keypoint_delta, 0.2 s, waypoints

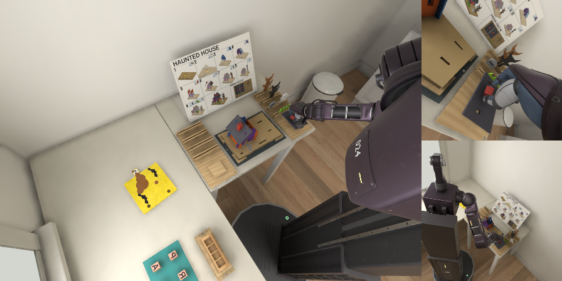R 411 847 632, 18 98 12, -48 -2 87, 5, tips 12 26 104, 13 50 105, 5 37 55, -8 34 49, -18 34 44. Base. Camera 921, 3 86 51, 100 -3 0

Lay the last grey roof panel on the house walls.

R473463497464506492468505484t505536480i508465477m500500499r500501499l500501499 B500500500
